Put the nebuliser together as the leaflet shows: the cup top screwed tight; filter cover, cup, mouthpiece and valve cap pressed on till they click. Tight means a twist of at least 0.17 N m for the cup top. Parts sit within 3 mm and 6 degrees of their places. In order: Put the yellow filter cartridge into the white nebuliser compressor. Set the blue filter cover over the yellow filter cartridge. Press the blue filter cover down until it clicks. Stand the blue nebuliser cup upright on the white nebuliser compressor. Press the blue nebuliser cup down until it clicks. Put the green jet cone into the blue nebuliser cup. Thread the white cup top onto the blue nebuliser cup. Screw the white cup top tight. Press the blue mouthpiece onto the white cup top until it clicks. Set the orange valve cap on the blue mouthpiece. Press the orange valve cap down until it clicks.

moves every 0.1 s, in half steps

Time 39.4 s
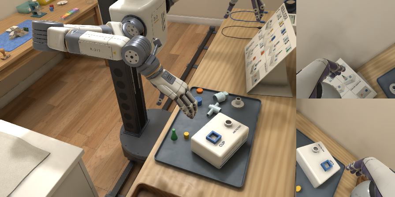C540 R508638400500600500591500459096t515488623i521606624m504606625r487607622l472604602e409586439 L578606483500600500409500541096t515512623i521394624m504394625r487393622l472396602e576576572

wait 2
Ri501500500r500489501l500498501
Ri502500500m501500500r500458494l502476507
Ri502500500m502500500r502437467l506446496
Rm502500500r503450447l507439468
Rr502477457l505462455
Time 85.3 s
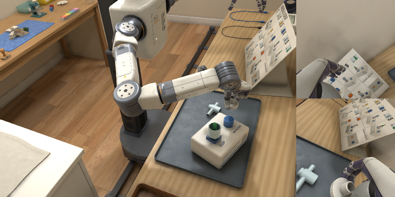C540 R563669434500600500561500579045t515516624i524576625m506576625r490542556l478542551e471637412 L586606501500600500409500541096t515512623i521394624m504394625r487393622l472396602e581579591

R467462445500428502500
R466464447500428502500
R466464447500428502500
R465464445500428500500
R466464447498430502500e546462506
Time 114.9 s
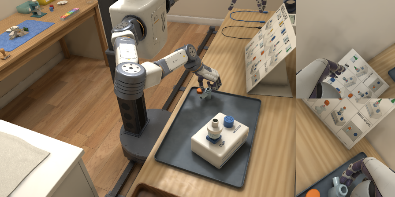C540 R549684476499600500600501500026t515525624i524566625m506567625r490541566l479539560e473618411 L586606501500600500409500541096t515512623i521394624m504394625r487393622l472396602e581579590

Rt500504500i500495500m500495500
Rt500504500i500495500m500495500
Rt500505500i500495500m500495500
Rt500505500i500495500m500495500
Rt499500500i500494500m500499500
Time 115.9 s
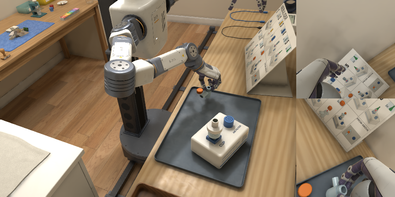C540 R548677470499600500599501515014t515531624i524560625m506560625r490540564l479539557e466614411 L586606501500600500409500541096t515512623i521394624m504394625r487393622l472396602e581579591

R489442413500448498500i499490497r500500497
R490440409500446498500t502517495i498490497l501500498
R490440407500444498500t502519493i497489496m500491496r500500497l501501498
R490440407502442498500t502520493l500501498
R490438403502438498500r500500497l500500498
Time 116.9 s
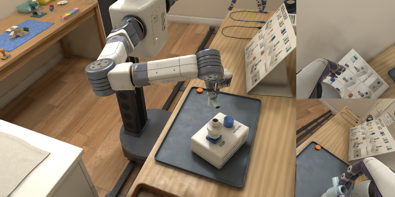C540 R543646422504600503544496590014t515531624i524559626m507559625r490541557l479541551e454612411 L586606501500600500409500541096t515512623i521394624m504394625r487393622l472396602e581579591

R489436397500436500500i498488496r500502499l500501499
R491438399500438502500
R493456419500452502500
R494480447500466502500
R495496465498476502500e539480509
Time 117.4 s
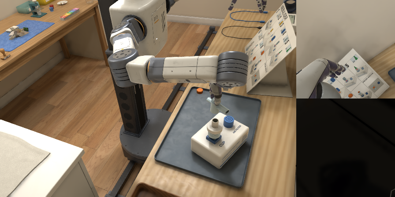C540 R540636403503600506505494600014t515531624i524559626m507559625r490543556l478542551e472606413 L586606501500600500409500541096t515512623i521394624m504394625r487393622l472396602e581579590

R498502472498480502500e537464513
R498500472498482502500e537444519
R498508478e527456516
R497516488e509480507
R498520496
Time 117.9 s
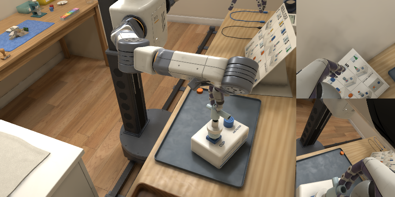C540 R540637398502600505495495600014t515531624i524559626m507559625r490543556l478542551e479598416 L586606502500600500409500541096t515512623i521394624m504394625r487393622l472396602e581579591

hold
hold
hold
hold
hold
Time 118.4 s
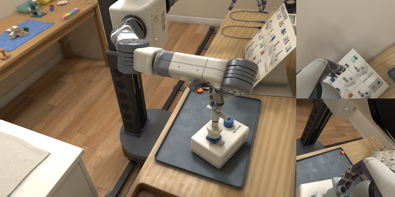C540 R540638398502600505495495600014t515531624i524559626m507559625r490543556l478542551e479598416 L586606501500600500409500541096t515512623i521394624m504394625r487393622l472396602e581579591

R500506500502494496500
R500512500505492492500
R500516500505494492500
R500516498
R500516500
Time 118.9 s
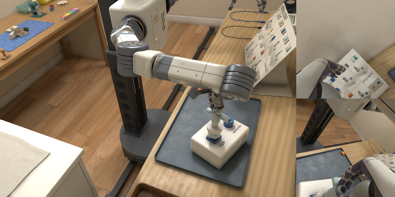C540 R540641398506600507491493599014t515531624i524559626m507559625r490543556l478542551e478600415 L586606501500600500409500541096t515512623i521394624m504394625r487393622l472396602e581579591

R500514500
R500510500
hold
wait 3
R500506500
R500514500
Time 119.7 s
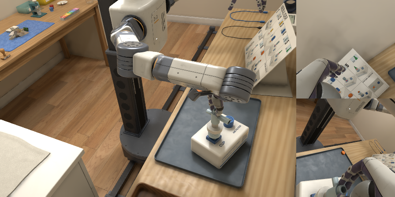C540 R540643398506600507491493599014t515531624i524559626m507559625r490543556l478542551e478600415 L586606501500600500409500541096t515512623i521394624m504394625r487393622l472396602e581579591

R498522498
R498528498
R500530498
R500534498m499492498
R500538496i498490496m499491496
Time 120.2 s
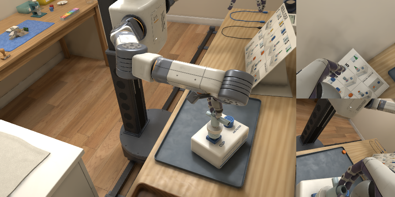C540 R540646398506600507491494599014t515530624i524559626m506559625r490543556l478542551e477602414 L586605502500600500409500541096t515512623i521394624m504394625r487393622l472396602e581579591

R500534496
R500534496
hold
R503530494
R503524494
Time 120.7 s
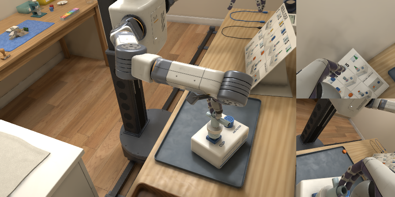C540 R540646398507600507491494599014t514529624i524558625m506558624r490543556l478542551e477602414 L585605502500600500409500541096t515512623i521394624m504394625r487393622l472396602e581579591

R503514494
R500506496
R500500496
R500498498
hold
hold
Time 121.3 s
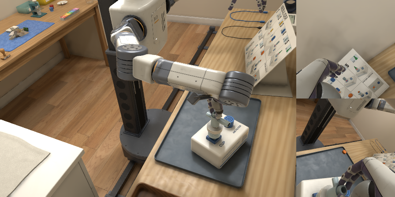C540 R540646398505600507491493599013t515531624i524559625m506559625r490543556l478542551e477602414 L586606501500600500409500541096t515512623i521394624m504394625r487393622l472396602e581579591

R500500500500498500500t501510497i499494498m500495498
Rt500501500i500500501m500499500
Rt500498500i500502500m500502500
R500498500t500496500i500504500m500504500
R500486500t500490500i500513499m500512500r500499502l500499501
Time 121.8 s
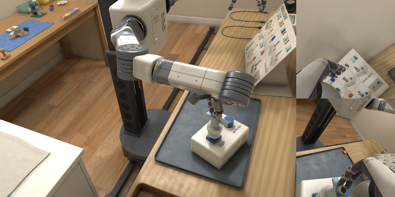C540 R540646398505600507490493599019t515528624i524561626m506562625r490543556l478542551e478602414 L586606501500600500409500541096t515512623i521394624m504394625r487393622l472396602e581579590

R502472504t500481500i500521499m500523499r500497503l500498505
R502454524500492498500t500487500i500517500m500517500r500498506l500499504
R500452550498484498500i500509500m500509500r500499504l501498504
R500478576498474498500r500500503l501499504
R498516592498468498500r500500502l501499504
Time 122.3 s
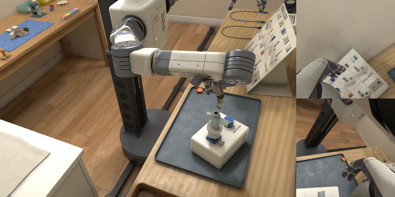C540 R540638408506600507478495597054t514512624i524581625m506581625r490540562l479539557e475599415 L586606501500600500409500541096t515512623i521394624m504394625r487393622l472396602e581579590

R500544596500466496500r500500502e478510494
R502554597500466496500r500500502e488512495
R500558596502466496500r500500502l500500501e496508498
R500558598502464496500r500500502
R500556596502466496500
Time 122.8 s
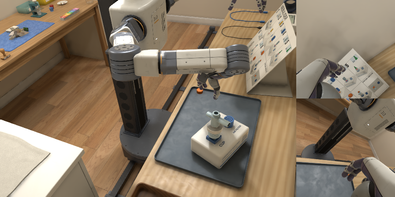C540 R540651432507599508451496587054t514512624i524581625m506581625r490540565l479539559e473602414 L586606501500600500409500541096t515512623i521394624m504394625r487393622l472396602e581579590

R502556595500466496500
R502558595500466496500e528508502
R500556594502466496500e536504505
R500556596502466496500e544504508
R500556596502466496500e549506510
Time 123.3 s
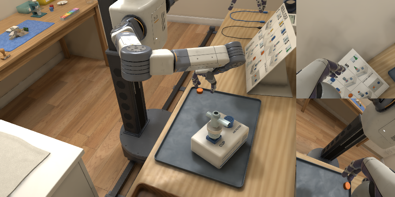C540 R540665456507599511428498569054t514512624i524581625m506581625r490540566l479539559e481604414 L586606501500600500409500541096t515512623i521394624m504394625r487393622l472396602e581579590

R502556595502466496500e559508515
R502556593502466496500e563510517
R500556594504466496500e568514522
R500556592504466496500e572516526
R501554582502468496500e572518530
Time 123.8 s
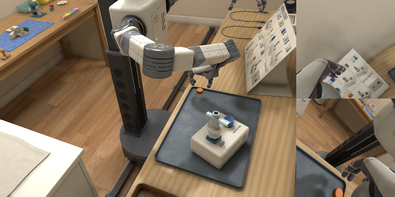C540 R541678479506599515411499545054t514512624i524581625m506581625r490540566l479539559e497606419 L586606501500600500409500541096t515512623i521394624m504394625r487393622l472396602e581579590

R500550568502474496500e560520527
R500542542502484498500e540518519
R500532520502492498500
R500518504
hold
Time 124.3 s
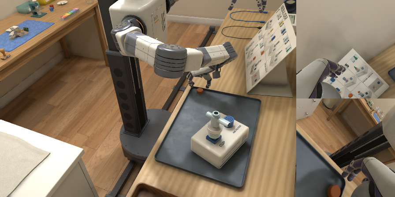C540 R541686486506598516407500536054t514512624i524581625m506581625r490540566l479539559e506610424 L586606501500600500409500541096t515512623i521394624m504394625r487393622l472396602e581579590

R500500498500500500500
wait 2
R500500500
R500502500t501505500i499495500m500495500
R500516502
R500532502t500505500i500495500m500495500
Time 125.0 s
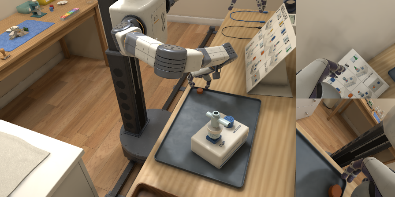C540 R541688487506598516407500536046t515516624i523577625m506577625r490540566l479539559e506611424 L586606501500600500409500541096t515512623i521394624m504394625r487393622l472396602e581579590

R500536502t500504500i500495500m500496500
R500530500t500504500i500495500m500496500
R500518500i500495500m500496500
Rt500503500i500495500m500496500
R500500500t500503500i500495500m500496500
